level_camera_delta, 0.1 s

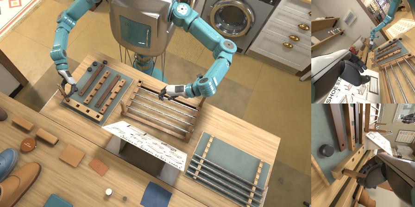R -454 1166 600, -37 62 -70, 89 1 -46, 12, tips 15 34 124, 21 61 125, 4 61 125. L 104 988 503, -30 95 2, 95 30 -5, 19, tips 15 -30 124, 21 -64 125, 4 -64 125. Base. Camera 1271, 5 90 43, 100 -5 0

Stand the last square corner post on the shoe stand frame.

R518486506500491500488t501511497i500494498m500496499 L500500500500500500501t500501500m500500500 B500500500
